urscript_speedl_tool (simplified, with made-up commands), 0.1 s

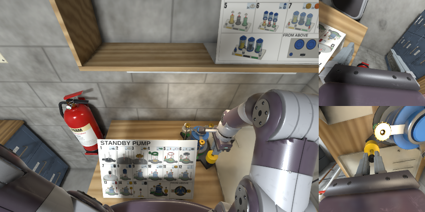R 264 611 335, 0 100 1, 3 -1 100, 17. L -383 596 119, 1 100 0, -96 1 -28, 94. Base. Camera 773, 0 69 72, 100 0 0

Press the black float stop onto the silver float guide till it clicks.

right: speedl(in_tool([-0.002, 0.003, -0.019, 0.00, 0.00, 0.00]), a=5)
right: rq_move(255)
left: speedl(in_tool([0.000, 0.000, 0.000, 0.00, 0.00, 0.00]), a=5)
left: rq_move(0)
set_base([0.000, 0.000, 0.00])
